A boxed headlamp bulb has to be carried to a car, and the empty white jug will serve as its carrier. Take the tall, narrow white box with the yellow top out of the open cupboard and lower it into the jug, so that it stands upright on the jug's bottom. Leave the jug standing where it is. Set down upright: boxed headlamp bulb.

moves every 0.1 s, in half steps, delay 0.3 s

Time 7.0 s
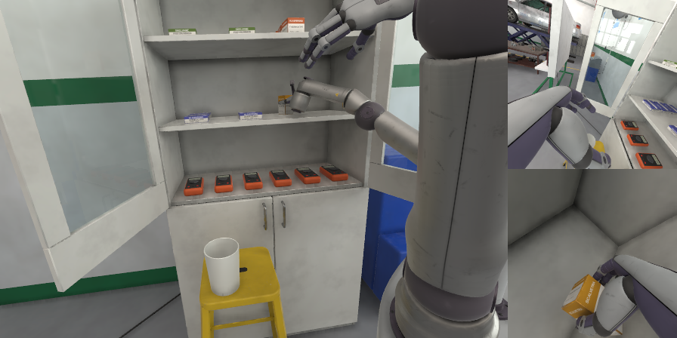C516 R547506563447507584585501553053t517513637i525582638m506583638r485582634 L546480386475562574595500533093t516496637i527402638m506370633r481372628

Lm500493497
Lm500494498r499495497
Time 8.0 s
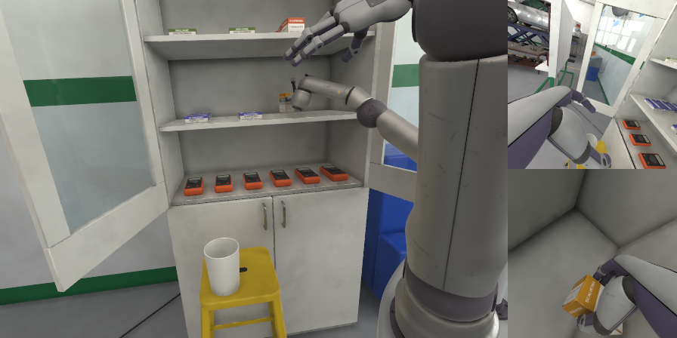C516 R548503561447507585585501553049t517515637i525581638m506582638r485581634 L543481386475565572595499533105t517496637i527402638m505344621r479347613

R498482426500496500500 L438530499487500495500r500497496
R485492415500494500500 L434534499485500496500m500497498
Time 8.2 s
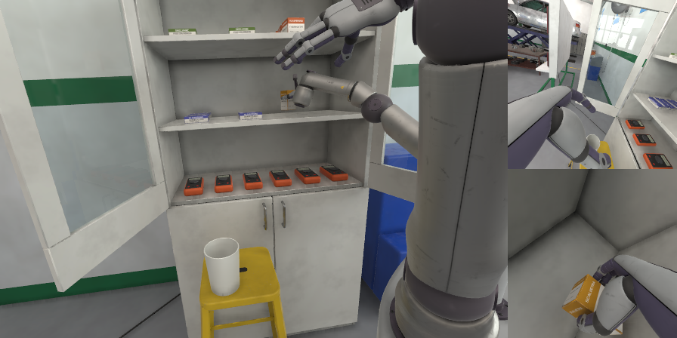C516 R550500558447507585585500553049t517515637i525581638m505582638r485581634 L538484386476567570595500533105t517496637i527402638m506341620r478344610

R480496407500494500500 L434534499485498496500m500497498r500499499
R474500402499492498500 L432534500485498496500m500497498
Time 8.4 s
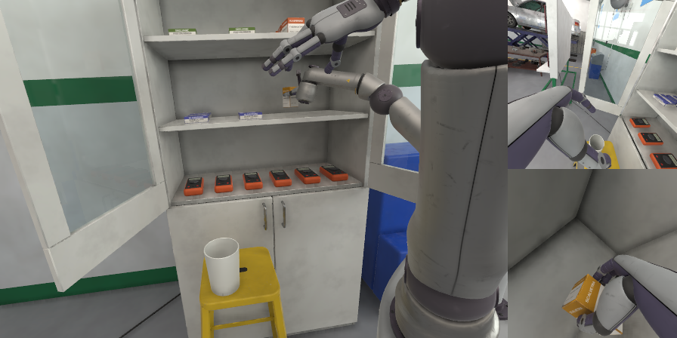C516 R552496551446506584584500554049t517515637i525581638m505582638r485581634 L532487385478571567595500532105t517496637i527402638m505338618r478341608

R474500402499492498500 L432534500485500496500m500497497
R474500402498492501500 L432534500485500496500m500496496
